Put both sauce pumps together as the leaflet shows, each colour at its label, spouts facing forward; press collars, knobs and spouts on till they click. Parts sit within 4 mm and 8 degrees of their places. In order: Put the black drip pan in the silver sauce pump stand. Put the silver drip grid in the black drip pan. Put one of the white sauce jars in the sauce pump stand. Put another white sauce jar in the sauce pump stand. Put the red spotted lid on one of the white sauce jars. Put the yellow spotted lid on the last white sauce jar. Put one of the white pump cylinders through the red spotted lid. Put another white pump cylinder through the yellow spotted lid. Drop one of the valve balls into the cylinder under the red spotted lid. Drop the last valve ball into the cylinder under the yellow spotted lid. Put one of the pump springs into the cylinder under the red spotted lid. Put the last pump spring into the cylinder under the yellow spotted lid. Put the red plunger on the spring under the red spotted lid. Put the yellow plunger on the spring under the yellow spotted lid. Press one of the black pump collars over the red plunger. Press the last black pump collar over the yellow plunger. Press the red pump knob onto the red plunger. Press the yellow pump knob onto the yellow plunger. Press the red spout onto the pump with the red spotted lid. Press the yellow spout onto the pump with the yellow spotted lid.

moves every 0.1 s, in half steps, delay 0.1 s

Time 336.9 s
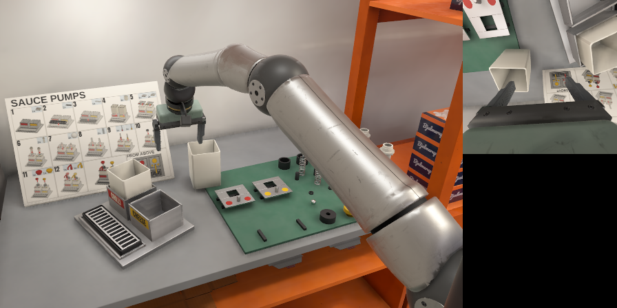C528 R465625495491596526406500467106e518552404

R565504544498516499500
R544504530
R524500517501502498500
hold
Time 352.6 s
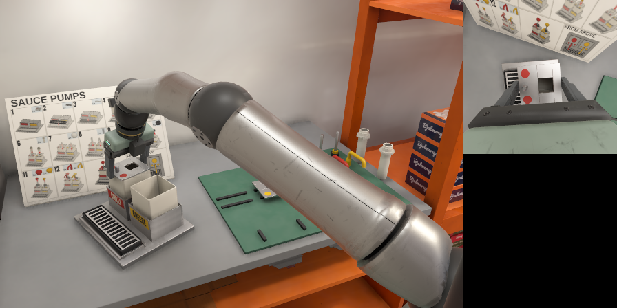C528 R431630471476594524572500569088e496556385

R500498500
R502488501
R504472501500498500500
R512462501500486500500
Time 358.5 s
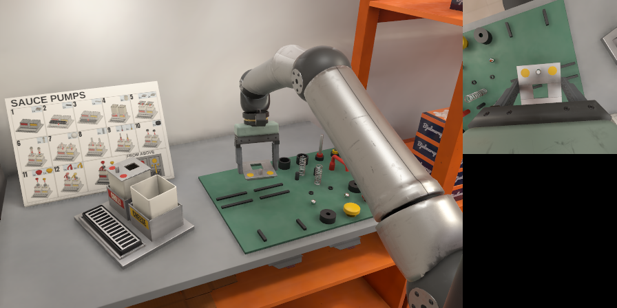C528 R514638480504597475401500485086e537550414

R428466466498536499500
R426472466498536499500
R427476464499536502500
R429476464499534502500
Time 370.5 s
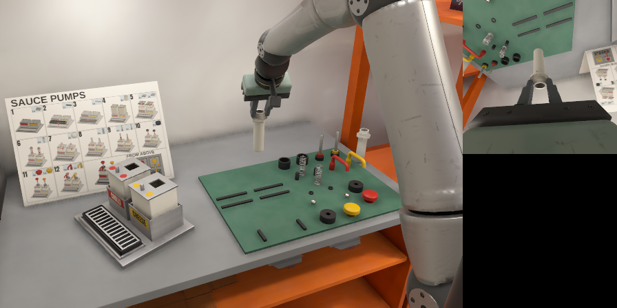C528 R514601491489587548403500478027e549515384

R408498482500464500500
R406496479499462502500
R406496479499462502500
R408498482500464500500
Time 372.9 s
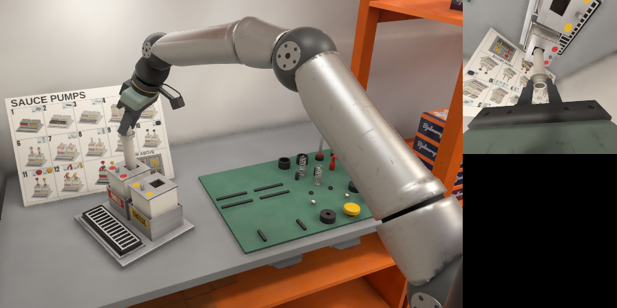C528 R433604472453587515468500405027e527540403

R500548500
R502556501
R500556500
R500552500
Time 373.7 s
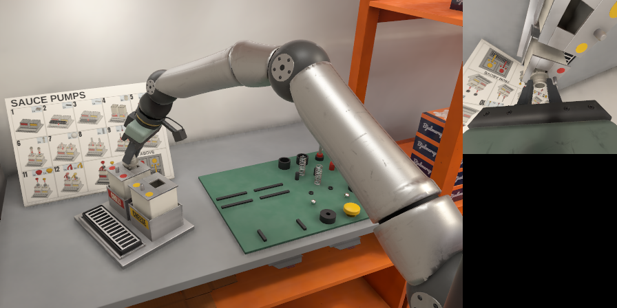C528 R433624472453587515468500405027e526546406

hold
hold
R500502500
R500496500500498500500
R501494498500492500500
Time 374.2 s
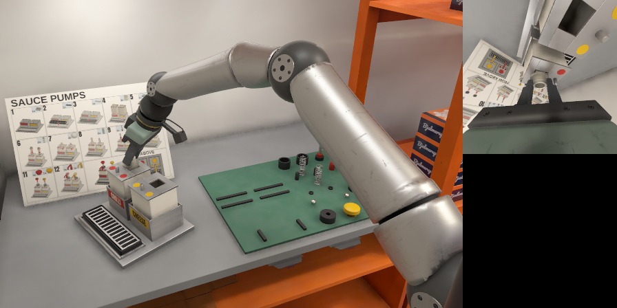C528 R433624472453587515468500405027e526546407

R500494500500486500500
R500500500500488500500
R500506500500494500500
R500506500
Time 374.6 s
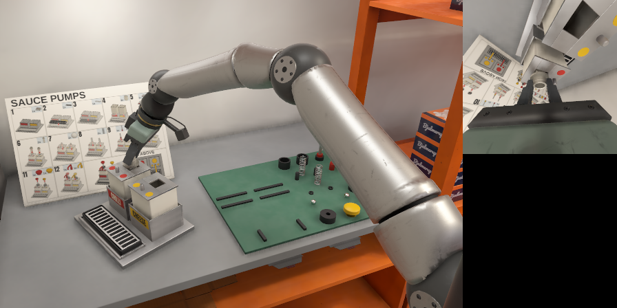C528 R433624472452587512476500403027e528548408

R500508500500498500500
R500508500
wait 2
R500502500
R500496500501502498500
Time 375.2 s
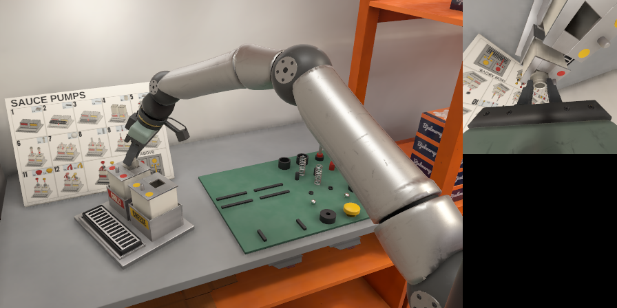C528 R433624472451586511477500403027e528548409

R500494500500508500500
R500494500500514500500
R502498501500520500500
R500500500500522500500
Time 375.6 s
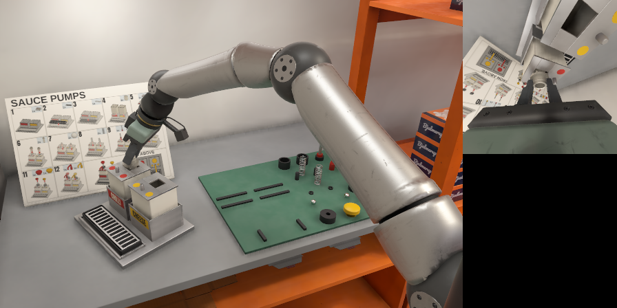C528 R433623472452587514472500404027e527547407

R500502500500514500500
R500506500500506500500
R500508500
R500508500
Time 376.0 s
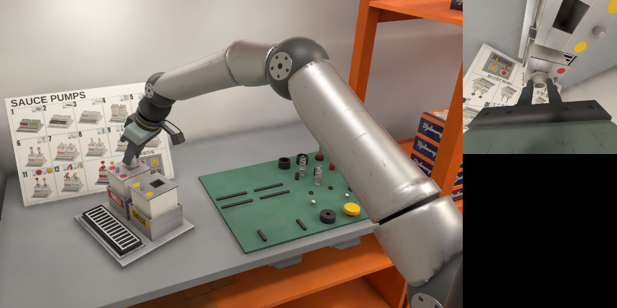C528 R434624472454587519461500408027e525545405

R500508500
hold
hold
R500498500501496498500
R500490500501492498500
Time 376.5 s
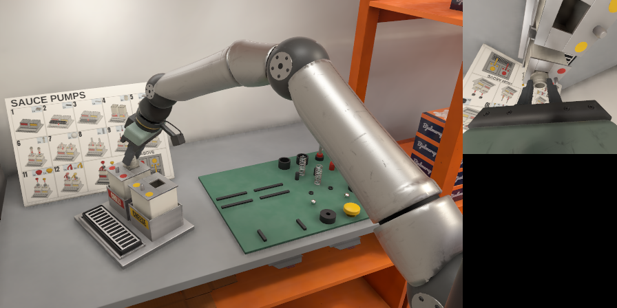C528 R434624472454586520461500408027e525545405

R498486499500490500500
R500488500500490500500
R500496500500492500500
hold
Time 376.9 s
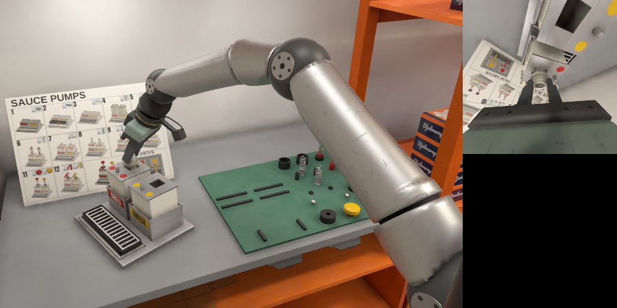C528 R433622472453587516467500405027e526545406

hold
hold
R500502500
R501506498
R502510499
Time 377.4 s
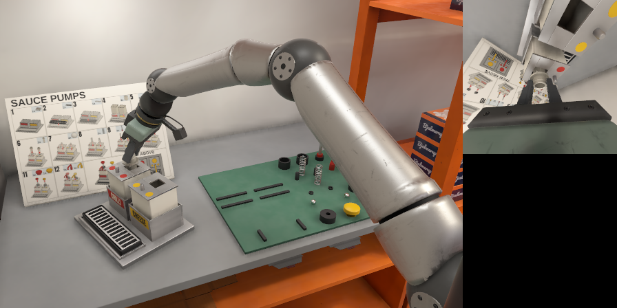C528 R433623472453587516469500405027e527546406

R502510501
R500512500
R500510500
hold
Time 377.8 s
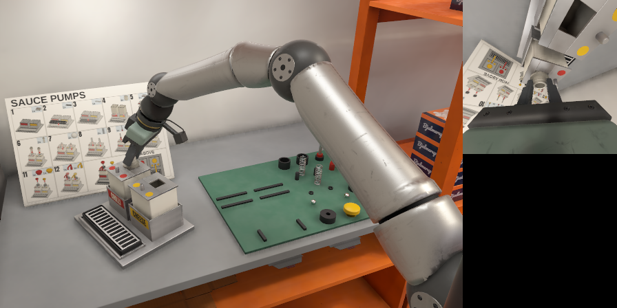C528 R434625472453587516469500405027e527546406

hold
hold
R500500500498500499512
hold
R498500499500500500500
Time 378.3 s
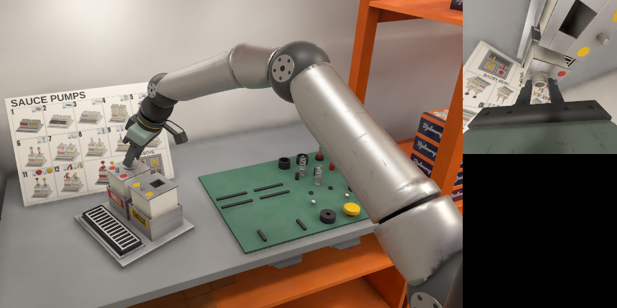C528 R434625472453587515469500405039e527547407

hold
R500494500
R502482501
R508474502502504501500
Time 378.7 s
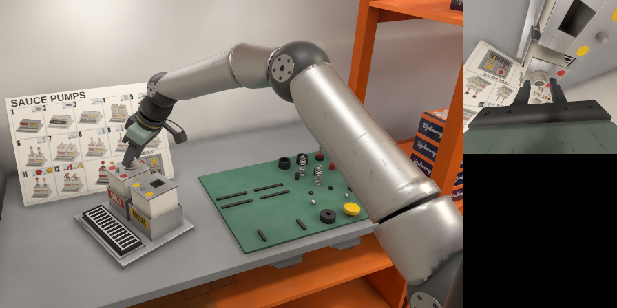C528 R434624472453587515469500405039e527547407

R520474510501508502500
R541478517501516504500
R565484528502526507500
R582486534504532507509
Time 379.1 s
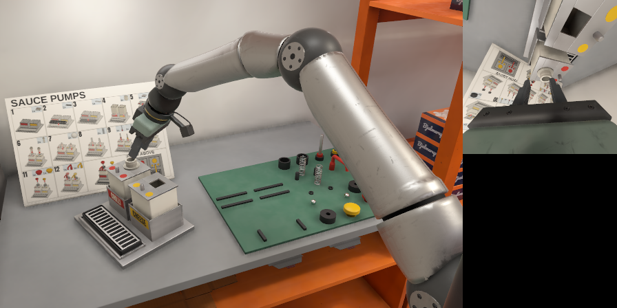C528 R440619475453585521460500409039e530541405

R588492536504536507500
R590494536504536507500
R590494536506536508500
R590496536506536508500
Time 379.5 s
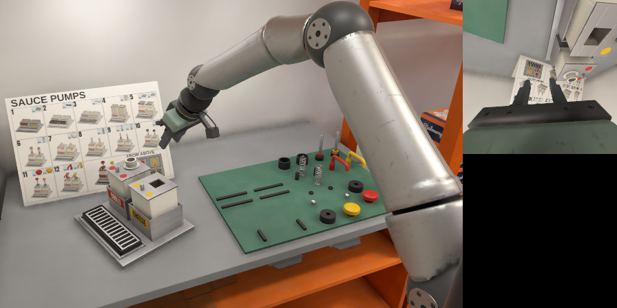C528 R460617483455581537436500423039e539531400

R592498537507534506500
R594498537507534504500
R592498537507536504500
R592498537509536505500
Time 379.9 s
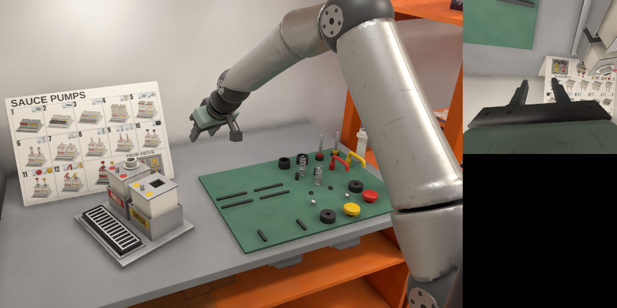C528 R481616491463577552418500443048e543525396

R594500537509536505500
R594500535509536505500
R594500535510536503500
R596500536508536500500
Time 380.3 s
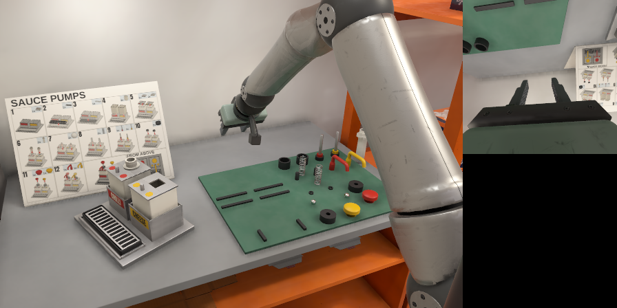C528 R502616500477572566405500468048e541522392

R596502536508536500500
R598502536510536501500
R598502535510536501500
R598504535511536499500
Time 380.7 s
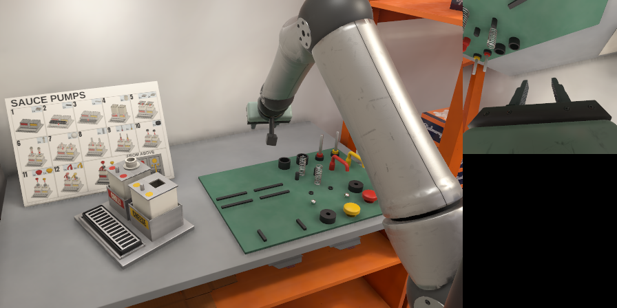C528 R524616508496567574400500495048e534524390

R598504535511536499500
R598506535509536498500
R603506534509536496500
R601508533509536496500
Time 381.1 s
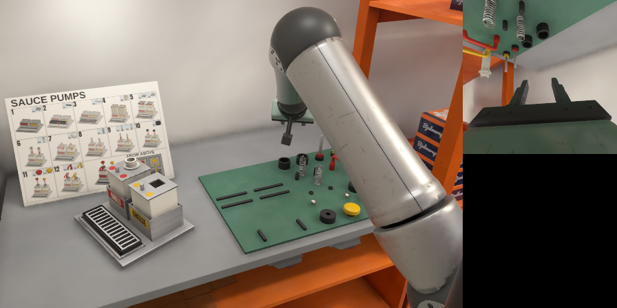C528 R546617516518561577403500523048e525532394

R601510533509536496500
R605510534510536494500
R605512532510536494500
R605514532508534494500
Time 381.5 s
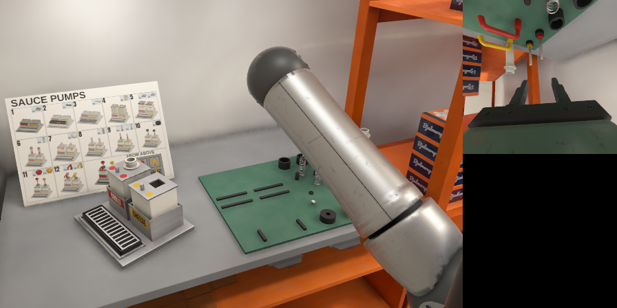C528 R569619523541555573413500549048e518548401

R606518530508534494500
R604522530508532494500
R596526530505528495500
R579526523503520497500
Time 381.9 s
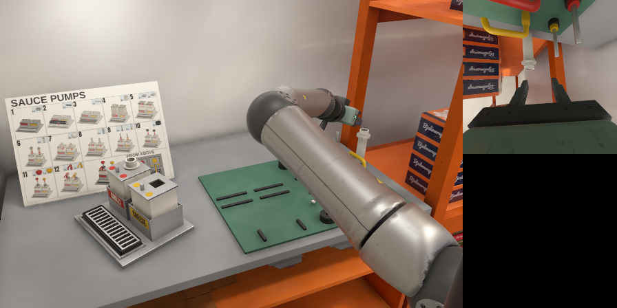C528 R593623530560549563428500569048e518570413

R552524514503512497500
R527514507
R511506505
hold
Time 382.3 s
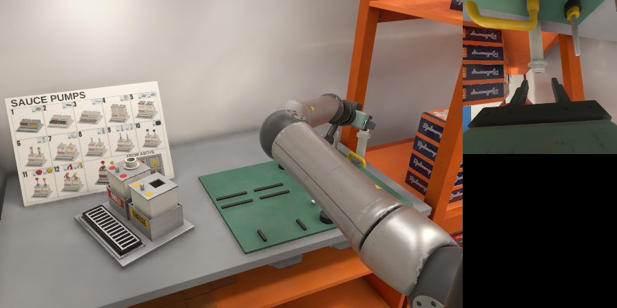C528 R603628533566547559433500575048e524581419

hold
hold
R500502500497500503500
R500504500494500507500
R502504501489500511500
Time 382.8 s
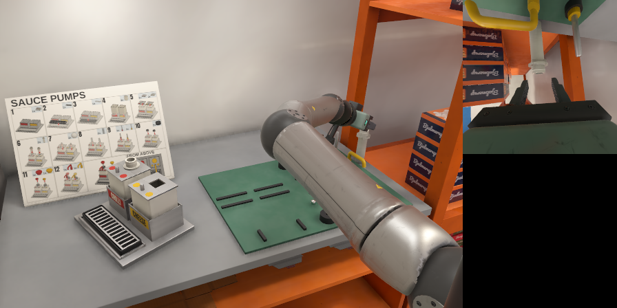C528 R603628533565548559433500574048e525581419

R502508501485500519500
R502510499480500522500
R500510500477500525500
R500510500476500527500
